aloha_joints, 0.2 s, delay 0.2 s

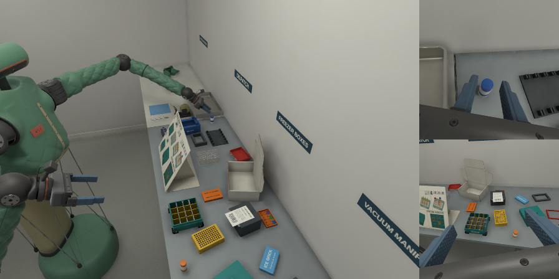R joints 23 52 20 125 -100 81 -10, 666 -467 457, 77 47 -43, 57 -81 14, 110. L joints 98 68 -122 81 -112 19 36, 932 676 109, 77 0 -64, 1 -100 1, 36. Torso joints 729. Base. Camera 1062 -986 1042, -6 81 -59, 100 7 0
[1.714, 1.179, -2.126, 1.420, -1.950, 0.330, 0.620, 0.32, 0.397, 0.902, 0.349, 2.177, -1.751, 1.416, -0.178, 1.00, 0.729, 0.000, 0.000, 0.000]

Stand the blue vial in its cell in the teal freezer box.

[1.682, 1.151, -2.120, 1.383, -1.946, 0.306, 0.624, 0.32, 0.397, 0.902, 0.348, 2.177, -1.752, 1.416, -0.178, 1.00, 0.729, 0.000, 0.000, 0.000]
